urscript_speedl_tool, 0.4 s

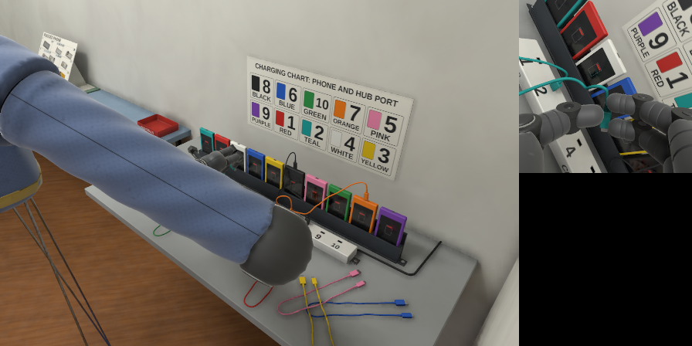R -93 657 1072, 39 40 82, 68 -73 3, 3, tips 0 -14 159, 15 10 161, -15 14 161. Base. Camera 1661, 0 54 84, 100 -1 0

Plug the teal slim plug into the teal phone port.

speedl(in_tool([0.201, -0.028, 0.105, -0.39, 0.05, 0.91]), a=5)
rq_move(255)
set_thumb([0.000, 0.000, 0.000])
set_index([0.000, 0.000, 0.000])
set_middle([0.000, 0.000, 0.000])
set_base([0.000, 0.000, 0.000])
